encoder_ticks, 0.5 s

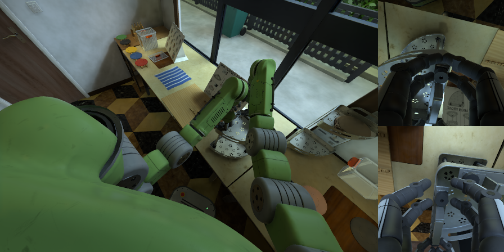R joints -17 47 23 40 124 143 -110, 649 -28 329, 0 0 -100, -33 -95 0, 28, tips 18 -22 146, 18 22 146, -18 23 146, -18 -23 146. L joints -21 -10 89 32 121 147 33, 495 44 320, 0 0 -100, 32 95 0, 0, tips 18 9 143, 18 -5 142, -18 -17 146, -18 18 146. Torso joints 825. Base. Camera 97 31 897, 47 24 -85, 45 -89 0
1859,2578,2312,2508,3460,3669,794,28,18,-22,146,18,22,146,-18,23,146,-18,-23,146,1815,1938,3065,2417,3422,3717,2418,0,18,9,143,18,-5,142,-18,-17,146,-18,18,146,825,0,0,2048

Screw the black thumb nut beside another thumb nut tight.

1848,2572,2315,2487,3501,3615,405,14,18,-15,146,18,14,146,-18,17,146,-18,-16,146,1828,1949,3048,2423,3419,3723,2076,17,18,19,146,18,-18,146,-18,-18,146,-18,18,146,827,0,0,2048
